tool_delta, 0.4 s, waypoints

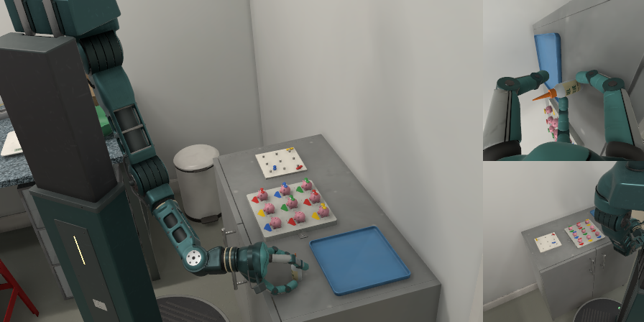R 37 903 901, 85 50 15, -51 75 41, 52, tips 0 -36 153, 28 16 152, -30 17 153. Base. Camera 943, -6 53 84, 99 11 0

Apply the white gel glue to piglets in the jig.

R499501501500500500485t500508500i494496500m506496500 B500500500
